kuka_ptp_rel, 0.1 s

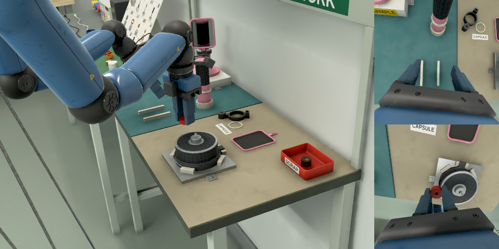R joints -38 22 80 0 -102 -163, 466 84 103, 0 1 -100, 35 -94 -1, 27. L joints 26 -6 109 16 -79 146, 474 337 95, 48 -7 -87, -14 -99 0, 76. Torso joints 755. Base. Camera 119 -891 616, 30 84 -46, 92 -38 -8

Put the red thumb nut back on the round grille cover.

R: PTP_REL {A1 1.69, A2 -1.64, A3 2.51, A4 -0.13, A5 -0.83, A6 -0.32}
R: GRIP(1.1)
